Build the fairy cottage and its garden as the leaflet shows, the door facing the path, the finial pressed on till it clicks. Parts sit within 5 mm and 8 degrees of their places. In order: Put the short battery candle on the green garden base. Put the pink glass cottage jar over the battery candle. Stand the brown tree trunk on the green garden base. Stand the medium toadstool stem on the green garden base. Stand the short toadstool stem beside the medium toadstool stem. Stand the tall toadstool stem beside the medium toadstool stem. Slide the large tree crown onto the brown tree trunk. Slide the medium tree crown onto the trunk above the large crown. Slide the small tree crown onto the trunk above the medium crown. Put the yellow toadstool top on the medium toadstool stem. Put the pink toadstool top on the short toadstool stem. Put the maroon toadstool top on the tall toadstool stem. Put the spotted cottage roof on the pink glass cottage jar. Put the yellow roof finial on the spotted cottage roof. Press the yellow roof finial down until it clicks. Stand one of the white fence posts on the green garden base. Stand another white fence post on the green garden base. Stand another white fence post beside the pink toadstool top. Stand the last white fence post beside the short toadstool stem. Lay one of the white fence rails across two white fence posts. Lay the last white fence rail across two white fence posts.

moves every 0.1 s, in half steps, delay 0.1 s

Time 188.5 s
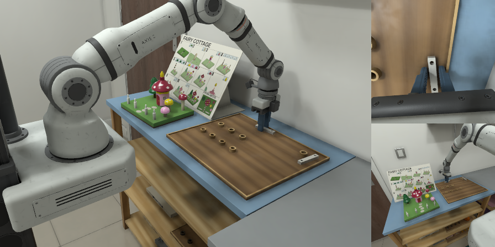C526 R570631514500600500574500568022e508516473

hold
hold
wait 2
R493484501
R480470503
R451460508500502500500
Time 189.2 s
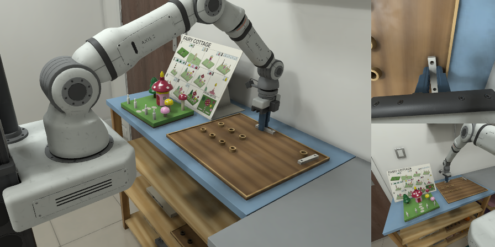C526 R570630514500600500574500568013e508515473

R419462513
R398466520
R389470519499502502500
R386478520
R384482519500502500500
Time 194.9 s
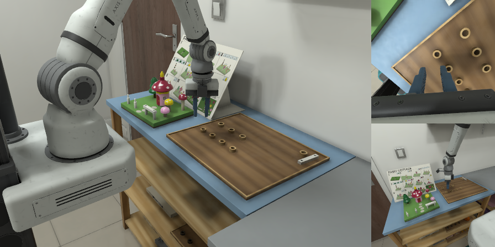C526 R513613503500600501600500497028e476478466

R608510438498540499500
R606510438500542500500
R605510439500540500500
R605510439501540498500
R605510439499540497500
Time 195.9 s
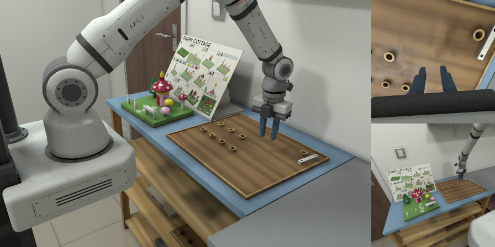C526 R567619472499600500575501433028e505494449

R596520444498538499500
R579520455500530500500
R559520467501522498500
R535520480501514498500
R520518488
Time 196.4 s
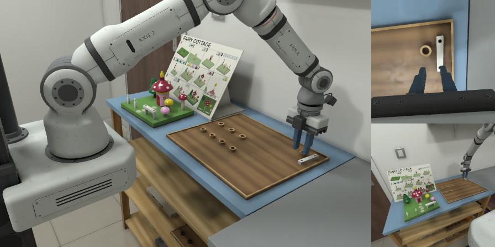C526 R588623460499600501552501415028e517507443

R509512496498502499500
hold
hold
hold
hold
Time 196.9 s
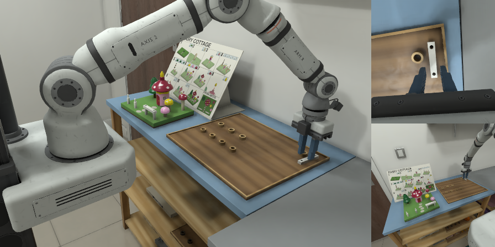C526 R591626459500600500550500413028e519511442

R500512500500500500494
R500524500
R500528500
R500522500
hold
hold
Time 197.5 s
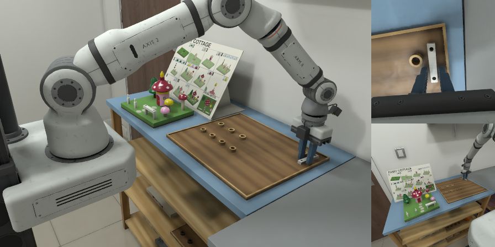C526 R591630459500600500550500413022e520514442

hold
R498500499
hold
hold
hold
R500500500500500500478
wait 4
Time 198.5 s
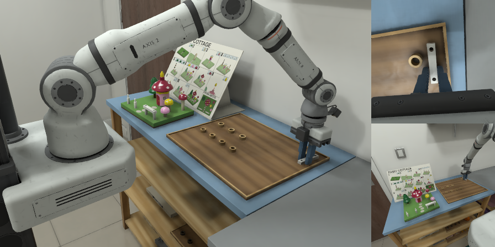C526 R591631458500600500550500413014e520514442

hold
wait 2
R497482501
R489466503500498500500
R468452515500490500500
R443452524500482500500
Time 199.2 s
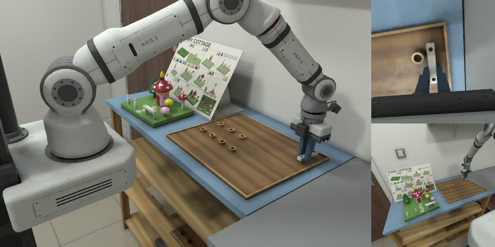C526 R590627459500600500551500414013e519511442

R420456538500474500500
R403466545500470500500
R396476550499468502500
R394482554499468502500
R394486554501468503500
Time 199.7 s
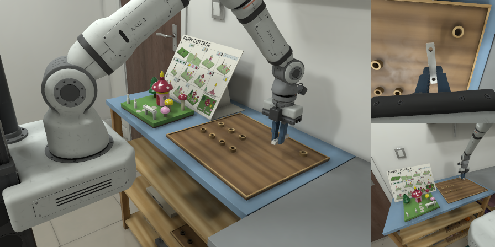C526 R568618469500600500569499428013e507495447

R393488555502468501500
R395490556500468500500
R397490557500466500500
R397490560499466502500
R397490560501468503500
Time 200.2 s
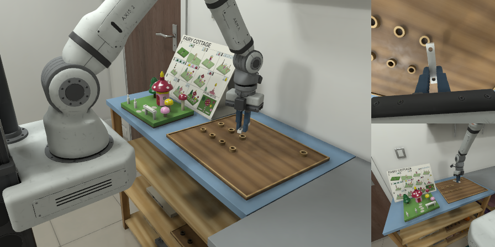C526 R539615485500600500588499453013e490482456

R397490560502468501500
R397490560500466500500
R400490563500466500500
R399490565499468502500
R401490566501468503500
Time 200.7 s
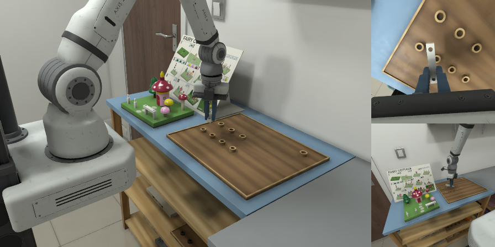C526 R516613499501600500597499477013e479477463

R401490566502468501500
R403490567502466501500
R403490567500466500500
R404490570499468502500
R405490571501468503500
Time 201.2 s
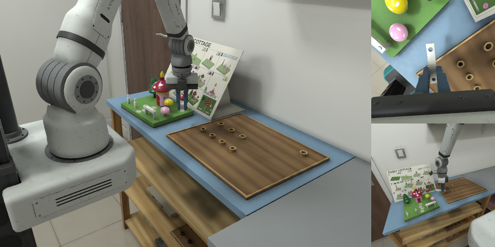C526 R492611515501600499600499506013e465475471

R406490573501468503500
R406490573502466501500
R405490575500466500500
R408490574500468500500
R410492575500468500500
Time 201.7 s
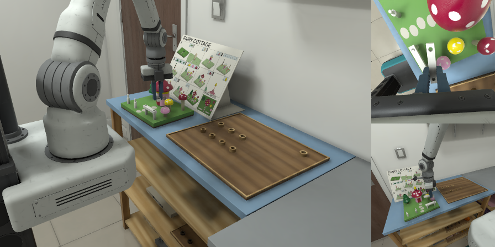C526 R466608535501600499593500536013e449476480

R412496576502468501500
R412504576502468501500
R418512573501470503500
R437520558499476502500
R457526541500482500500
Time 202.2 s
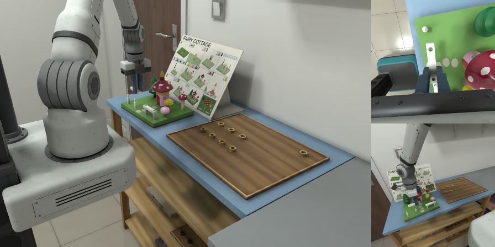C526 R447609552500600499582500558013e440481488

R476526521
R488522510502496501500
R498512504
hold
R500500500
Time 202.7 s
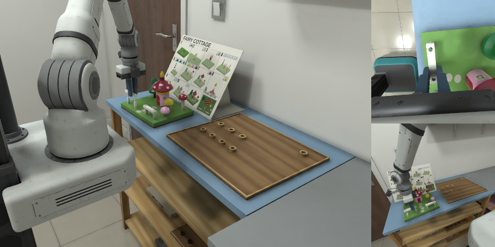C526 R442614556500600500578500563013e437486494

hold
hold
R501508498
R501516498
R503522499
R502518501
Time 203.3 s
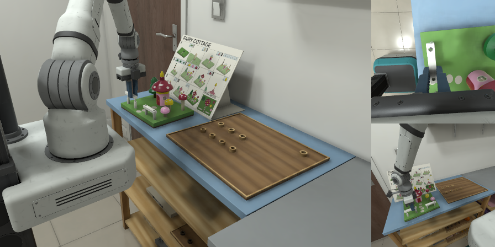C526 R442616556500600500578500563013e437487495

R500518500
R500516500
R500510500
R500502500
hold
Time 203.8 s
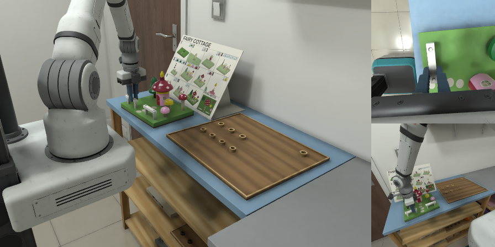C526 R443620556500600500578500563013e438489497

hold
R500500500500500500515
hold
hold
hold
hold
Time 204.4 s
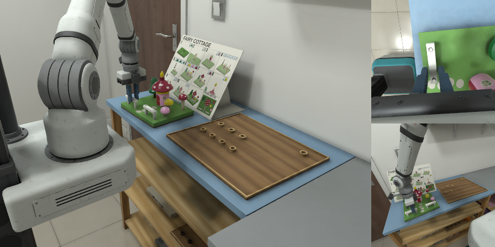C526 R443620556500600500578500563024e438489497

hold
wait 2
R500486500500500500532
R500468500
R498442499
R498424495
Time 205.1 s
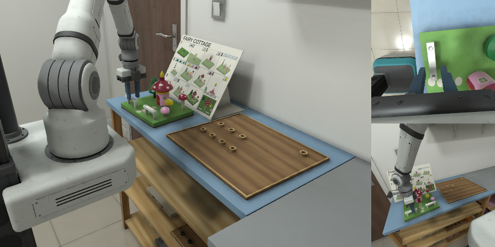C526 R443616556500600500578500563034e437488495

R498410486
R498406472
R497412458
R497424449
R497442453
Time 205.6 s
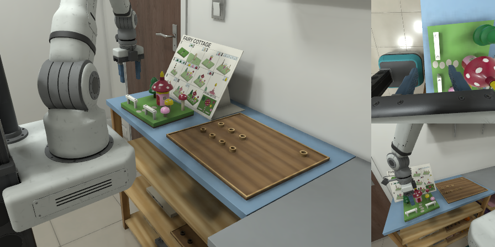C526 R442594550500600500578500563060e436475482

R499460463
R498480481
R499494493
hold
hold
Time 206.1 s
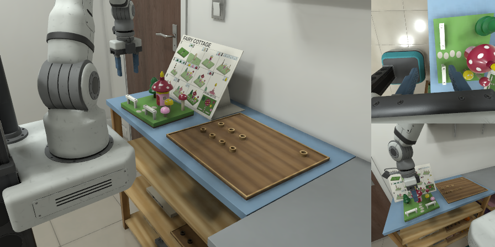C526 R442587544500600500578500563060e436469472

hold
hold
hold
hold
hold
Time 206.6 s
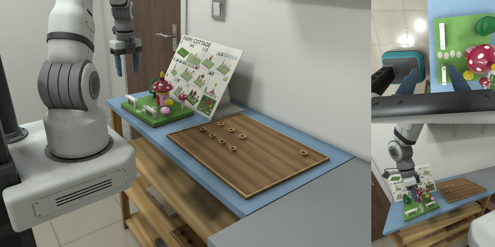C526 R442587544500600500578500563060e436469472

hold
hold
hold
hold
hold
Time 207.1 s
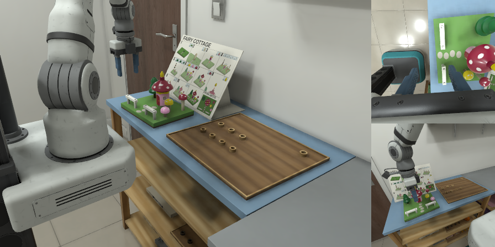C526 R442587544500600500578500563060e436469472

done
